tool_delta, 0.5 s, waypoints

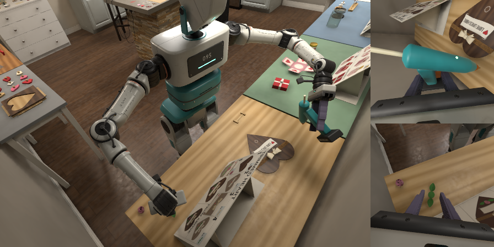R -144 846 306, -10 94 34, 96 0 30, 50. L 478 677 526, -22 59 -78, 8 80 59, 48. Base. Camera 912, -7 75 66, 100 9 0

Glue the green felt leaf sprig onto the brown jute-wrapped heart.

R488500549500499500500 L500499499500500500499 B500500500
